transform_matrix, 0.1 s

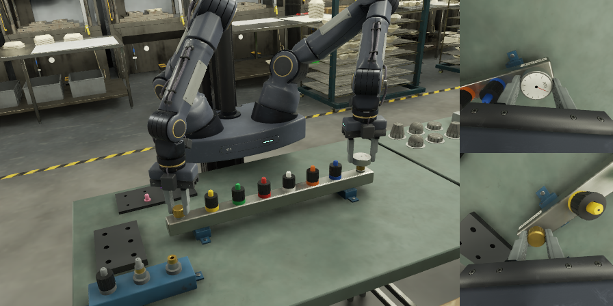R 420 -304 909, 0 0 -100, 55 84 0, 29. L 419 246 929, 0 0 -100, 36 93 0, 53. Base. Camera 1267 -440 1437, -86 29 -41, 35 94 -7
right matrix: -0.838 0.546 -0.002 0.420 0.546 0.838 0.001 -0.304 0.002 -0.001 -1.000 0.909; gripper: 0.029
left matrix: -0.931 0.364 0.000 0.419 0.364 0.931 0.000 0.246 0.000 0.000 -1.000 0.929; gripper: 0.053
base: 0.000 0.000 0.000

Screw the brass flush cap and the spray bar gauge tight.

right matrix: -0.837 0.547 -0.003 0.420 0.547 0.837 0.000 -0.303 0.003 -0.002 -1.000 0.910; gripper: 0.040
left matrix: -0.931 0.365 -0.001 0.419 0.365 0.931 -0.009 0.246 -0.002 -0.009 -1.000 0.928; gripper: 0.064
